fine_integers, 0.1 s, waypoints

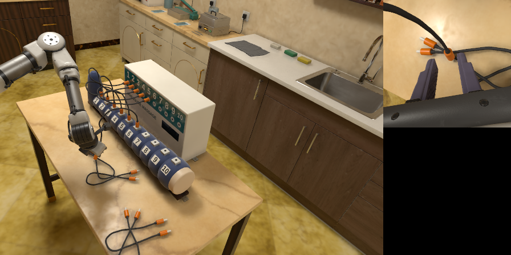R 610 -120 890, 34 45 -83, 43 -86 -29, 29. Base. Camera 281 -960 1687, 58 56 -59, 75 -64 13
60951,-12034,89039,-26265,-5136,-6137,2934,0,0,0

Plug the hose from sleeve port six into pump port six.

60850,-11674,87469,-26917,-3692,-5729,2934,-7,19,-4
